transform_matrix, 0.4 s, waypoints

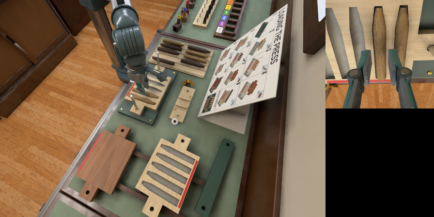R 631 -472 77, 1 1 -100, 23 -97 -1, 23. Base. Camera 918 -696 580, -30 34 -89, 81 59 -4
matrix: 0.972 0.234 0.009 0.631 0.234 -0.972 0.008 -0.472 0.010 -0.006 -1.000 0.077; gripper: 0.023
base: 0.000 0.000 0.000

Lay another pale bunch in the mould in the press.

matrix: 0.974 0.227 -0.002 0.620 0.227 -0.974 0.001 -0.433 -0.002 -0.002 -1.000 0.164
